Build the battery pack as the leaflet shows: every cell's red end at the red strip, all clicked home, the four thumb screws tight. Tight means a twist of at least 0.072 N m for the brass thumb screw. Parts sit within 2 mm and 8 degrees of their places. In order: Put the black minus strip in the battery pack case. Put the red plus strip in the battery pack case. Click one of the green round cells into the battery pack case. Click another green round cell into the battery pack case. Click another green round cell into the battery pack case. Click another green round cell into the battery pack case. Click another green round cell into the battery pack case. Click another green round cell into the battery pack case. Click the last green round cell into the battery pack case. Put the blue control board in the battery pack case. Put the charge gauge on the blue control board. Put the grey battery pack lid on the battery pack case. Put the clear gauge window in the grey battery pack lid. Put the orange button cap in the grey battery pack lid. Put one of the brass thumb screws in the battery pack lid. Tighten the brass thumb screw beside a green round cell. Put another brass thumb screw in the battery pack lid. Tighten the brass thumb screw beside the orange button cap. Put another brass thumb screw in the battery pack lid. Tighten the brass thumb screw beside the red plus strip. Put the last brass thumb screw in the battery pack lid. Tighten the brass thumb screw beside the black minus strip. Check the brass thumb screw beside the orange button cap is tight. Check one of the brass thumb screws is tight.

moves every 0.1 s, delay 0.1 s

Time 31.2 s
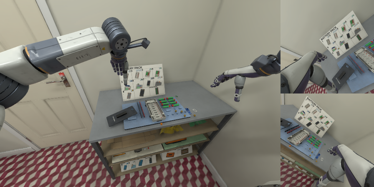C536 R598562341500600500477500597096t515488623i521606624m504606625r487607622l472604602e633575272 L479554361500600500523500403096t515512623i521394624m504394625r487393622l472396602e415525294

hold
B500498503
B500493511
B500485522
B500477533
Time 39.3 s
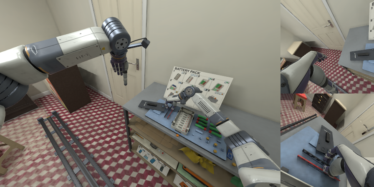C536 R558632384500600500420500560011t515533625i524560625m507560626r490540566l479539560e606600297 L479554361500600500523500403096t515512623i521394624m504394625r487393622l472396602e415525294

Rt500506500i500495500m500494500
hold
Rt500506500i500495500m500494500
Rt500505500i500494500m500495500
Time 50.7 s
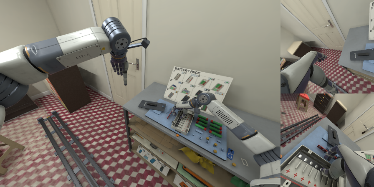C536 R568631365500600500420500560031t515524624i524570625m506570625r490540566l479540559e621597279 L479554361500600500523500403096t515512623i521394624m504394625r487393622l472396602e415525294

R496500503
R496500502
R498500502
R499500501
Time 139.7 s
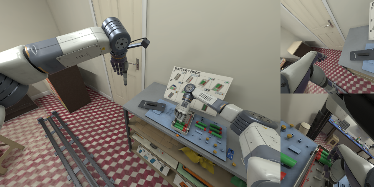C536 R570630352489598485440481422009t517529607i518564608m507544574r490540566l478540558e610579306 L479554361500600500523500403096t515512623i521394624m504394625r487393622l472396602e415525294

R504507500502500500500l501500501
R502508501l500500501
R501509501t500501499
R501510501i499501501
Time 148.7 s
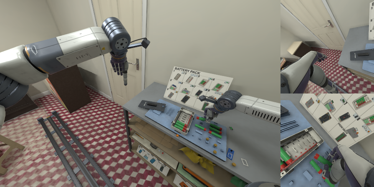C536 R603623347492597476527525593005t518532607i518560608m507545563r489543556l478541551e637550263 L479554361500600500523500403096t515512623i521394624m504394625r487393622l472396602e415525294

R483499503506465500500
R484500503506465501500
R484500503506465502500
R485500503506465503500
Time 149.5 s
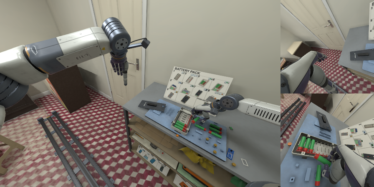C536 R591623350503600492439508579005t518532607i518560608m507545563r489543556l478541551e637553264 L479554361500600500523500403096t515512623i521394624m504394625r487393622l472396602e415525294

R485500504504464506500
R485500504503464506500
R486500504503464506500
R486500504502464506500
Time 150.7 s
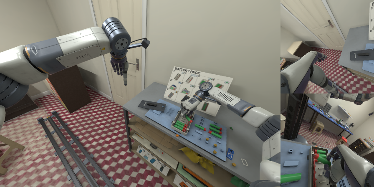C536 R573623355486598488415482451005t518532607i518560608m507545563r489543556l478541551e616576301 L479554361500600500523500403096t515512623i521394624m504394625r487393622l472396602e415525294

R488505504496473502500
R491510503497479501500e473502524
R494513502498486501500e481499517
R497512501499492500500
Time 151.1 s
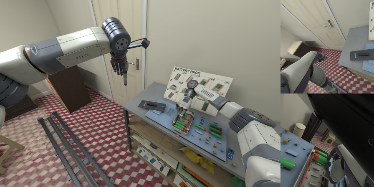C536 R569625356488597479437476426005t518532607i518560608m507545563r489543556l478541551e605577310 L479554361500600500523500403096t515512623i521394624m504394625r487393622l472396602e415525294

R499509500
R500506500
hold
hold
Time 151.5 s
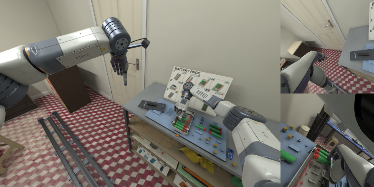C536 R568628356489597478441476423005t518532607i518560608m507545563r489543556l478541551e603578311 L479554361500600500523500403096t515512623i521394624m504394625r487393622l472396602e415525294

R500500500
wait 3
R500501500
R500503500
R499506500500499501500
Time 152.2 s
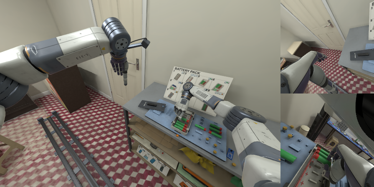C536 R568629356489597478440476423005t518532607i518560608m507545563r489543556l478541551e603578311 L479554361500600500523500403096t515512623i521394624m504394625r487393622l472396602e415525294

R499508499
R500508500
R500506500
R500505500t500513492i502489495r500501500
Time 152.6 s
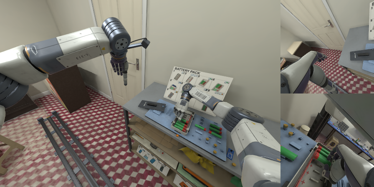C536 R568632356489597478441475423005t518532607i518560608m507545563r489543556l478541551e602579312 L479554361500600500523500403096t515512623i521394624m504394625r487393622l472396602e415525294

R499505500
hold
R499502500
hold
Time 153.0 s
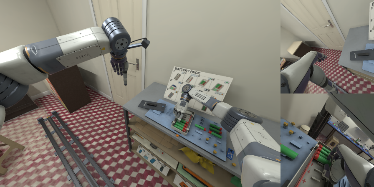C536 R568633356489597478441475423005t517533606i518561609m507545563r490543556l478541551e602580312 L479554361500600500523500403096t515512623i521394624m504394625r487393622l472396602e415525294

hold
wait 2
R500500500
hold
hold
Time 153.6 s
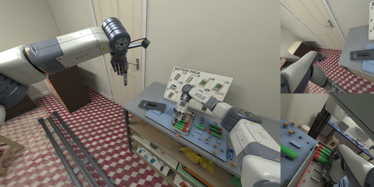C536 R568633356489597478441475423005t517533606i518561609m507545563r490543556l478541551e602580312 L479554361500600500523500403096t515512623i521394624m504394625r487393622l472396602e415525294

hold
hold
hold
Rt502511494i503488493
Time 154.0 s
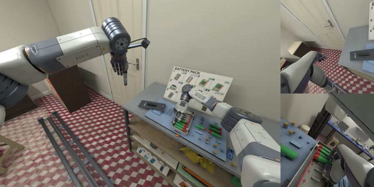C536 R568633356489597478441475423005t517533606i518561609m507545563r490543556l478541551e602580312 L479554361500600500523500403096t515512623i521394624m504394625r487393622l472396602e415525294

hold
Rt501505497i501494497
Rt499500500i499500500
Rt499497500i499503500
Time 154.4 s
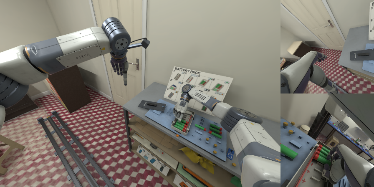C536 R568633356489597478441475423005t517533606i519561609m507545563r490543556l478541551e602580312 L479554361500600500523500403096t515512623i521394624m504394625r487393622l472396602e415525294

Rt500496501i499504500
Rt500497500i499503500
Rt500499500i499502500m500499503r500499502l500499501
Rt500501500
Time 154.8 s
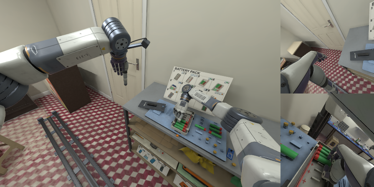C536 R568633356489597478441475423010t517529606i518565609m507544564r490543557l478541551e602580312 L479554361500600500523500403096t515512623i521394624m504394625r487393622l472396602e415525294

R500498500i499502500l500500501
R500495500501500500500l501500501
R501491500i500500499m500500502r500500502l501500502
R506492500503501500500i500499499m500499505l501498503
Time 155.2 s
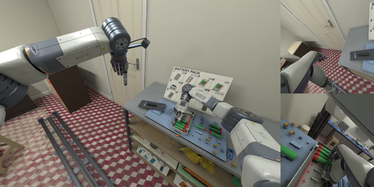C536 R568631356489597479441476423009t517530607i517566609m507544567r490542559l478540553e603579311 L479554361500600500523500403096t515512623i521394624m504394625r487393622l472396602e415525294

R512495500505501500500i500498499m500500506r501497504l501498503
R515499500506501500500m500500505r500498504l501498503
R513502500505500500500m499500504l500500502
R508505501503500499500r500500502l500500502
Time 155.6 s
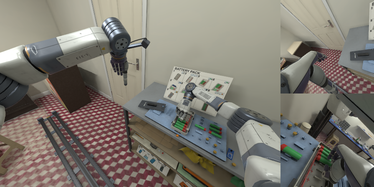C536 R573631356489598485441481422008t517530607i517565608m506544573r490540563l479538557e607578308 L479554361500600500523500403096t515512623i521394624m504394625r487393622l472396602e415525294

R504507501r500500502
R501508501r500500502l501500502
R501510501r500500502
R501510501
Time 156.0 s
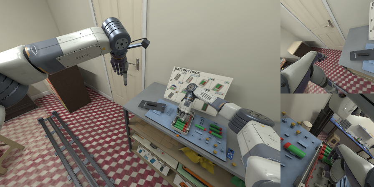C536 R574633357489598486440483422007t517530607i518563606m506543574r490540565l479538559e607579309 L479554361500600500523500403096t515512623i521394624m504394625r487393622l472396602e416525294

Rl500501501
R500506500500500500500
Ri499501503
R501506500
Ri499502504
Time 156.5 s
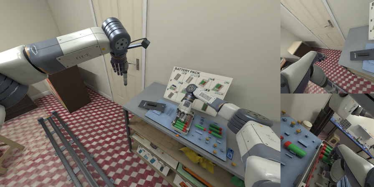C536 R574633357489598486440482422007t517530607i518563606m506543574r490540566l479539560e607579309 L479554361500600500523500403096t515512623i521394624m504394625r487393622l472396602e416525294

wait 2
Ri499503504
hold
Ri499503505
hold
R500506500
R500505500i499504505
R500503500
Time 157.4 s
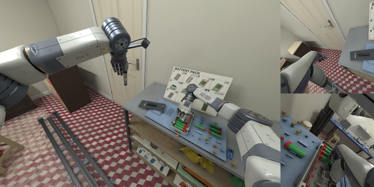C536 R574633357489598486441482422007t517530607i518563608m506543574r490540566l479539560e607579309 L479554361500600500523500403096t515512623i521394624m504394625r487393622l472396602e416525294

R501498500500502500500
R501493499500505500500
R502488497501510499500i499504502
R504486496501516499500i500501499
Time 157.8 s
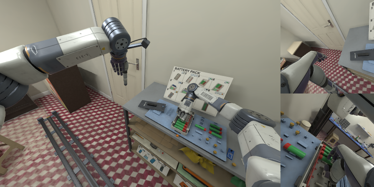C536 R574630356489598487436483426009t517530607i517567612m506543574r490540566l479539560e609578306 L479554361500600500523500403096t515512623i521394624m504394625r487393622l472396602e415525293

R507487495501522499500i500498497e525489478
R508491495501526499500i500497497e528488473
R509494495501531499500i500498498e531487466
R510498494501534499500e531488462
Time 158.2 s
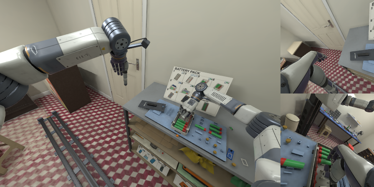C536 R577626355487599492414485451009t517530607i517565609m506543574r490540566l479539560e620574297 L479554361500600500523500403096t515512623i521394624m504394625r487393622l472396602e415525294

R510499493501536499500i500499499e531482457
R510499493501536499500
R510500493501537498500
R510500494500537498500
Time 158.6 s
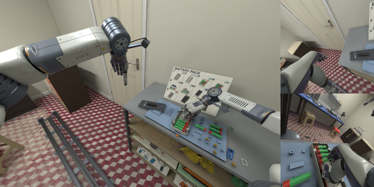C536 R581626353488599500401488496008t517530607i517565608m506543574r490540566l479539560e631566281 L479554361500600500523500403096t515512623i521394624m504394625r487393622l472396602e415525294

R510500493500537498500
R510500493500536499500
R510500493500536499500
R509500494500537498500
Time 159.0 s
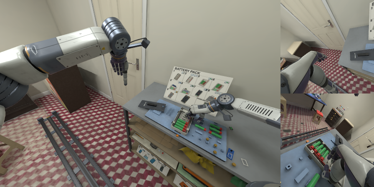C536 R585626350491600504411490544008t517530607i518565608m506543574r490540566l479539560e636556267 L479554361500600500523500403096t515512623i521394624m504394625r487393622l472396602e415525294

R509500494499537498500
R509500495499535498500
R508500495499532499500
R507500496499528500500
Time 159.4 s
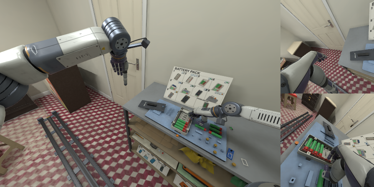C536 R589626348497600506444494583008t517530607i518565608m506543574r490540566l479539560e637546259 L479554361500600500523500403096t515512623i521394624m504394625r487393622l472396602e415525294

R506500496499526500500
R507500496499526500500
R506500496499526499500
R508500497498528499500
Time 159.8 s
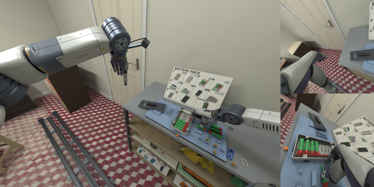C536 R592626346499600505475495597008t517530607i517565608m506543574r490540566l479539560e637542257 L479554361500600500523500403096t515512623i521394624m504394625r487393622l472396602e415525294

R508500497498532500500
R510500496499536500500
R510499495499537500500
R510499495498536500500
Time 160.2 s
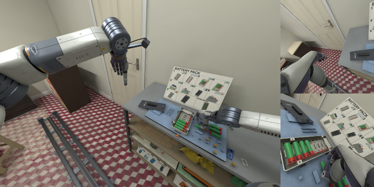C536 R595626345500600503516497599008t517530607i518565608m506543574r490540566l479539560e637545258 L479554361500600500523500403096t515512623i521394624m504394625r487393622l472396602e415525294

R509501496498533500500
R508504496498529500500
R506510497498524501500
R504513497499517501500
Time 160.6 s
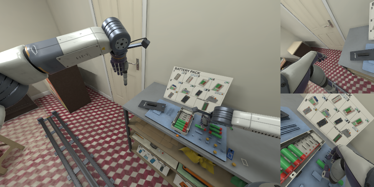C536 R598627343500600501553499585008t517530607i518565608m506543574r490540566l479539560e637550262 L479554361500600500523500403096t515512623i521394624m504394625r487393622l472396602e415525294

R502514498499509500500
R501510499
R500506500500501500500
R500503500500501500500
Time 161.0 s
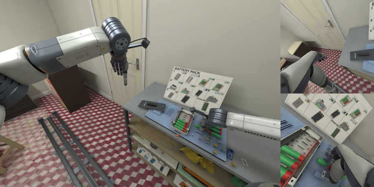C536 R599632342500600500560500580008t517530607i518565608m506543574r490540566l479539560e637553265 L479554361500600500523500403096t515512623i521394624m504394625r487393622l472396602e415525294

hold
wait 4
R501501500
R501503500
R502506499
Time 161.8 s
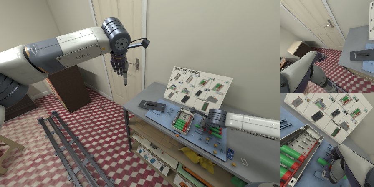C536 R599632342500600500560500580008t517530607i518565608m506543574r490540566l479539560e637553265 L479554361500600500523500403096t515512623i521394624m504394625r487393622l472396602e415525294

R501509499
R501510499
R500510500
R501506500
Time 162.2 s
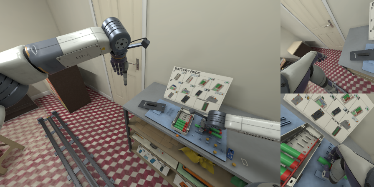C536 R599635342500600500560500580008t517530607i518565608m506543574r490540566l479539560e636554266 L479554361500600500523500403096t515512623i521394624m504394625r487393622l472396602e415525294

R500503500
R500501500500500499500
hold
hold
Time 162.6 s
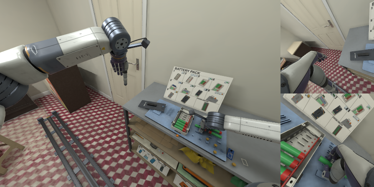C536 R599637342501600500560499580008t517530607i518565608m506543574r490540566l479539560e636555266 L479554361500600500523500403096t515512623i521394624m504394625r487393622l472396602e415525294

hold
R501500501t501504500i501495500
R502500502
Rt500499500
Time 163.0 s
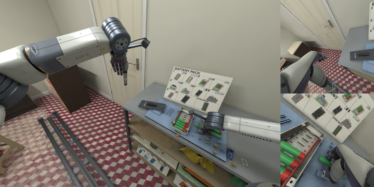C536 R600636343501600500560500580006t518531607i518561608m506543574r490540566l479539560e636555266 L479554361500600500523500403096t515512623i521394624m504394625r487393622l472396602e415525294

R502501503t500500499i500499499
Rt500503498i500498498m500500499r500500499l500500499
Rt501506497i501496498m501500497r500500497l500500497
Rt501506497
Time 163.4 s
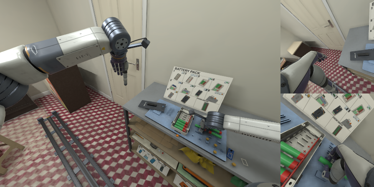C536 R600637343501600500560500580005t517531607i519560607m506543573r490540565l479539558e636555267 L479554361500600500523500403096t515512623i521394624m504394625r487393622l472396602e416525294

Rt501506497m500500497r500500497l501500497
Rt500507497i500496498m500500497r500500497l501501498
Rm500500497r500500497l501501498
Rm500500497r500500497l500500498
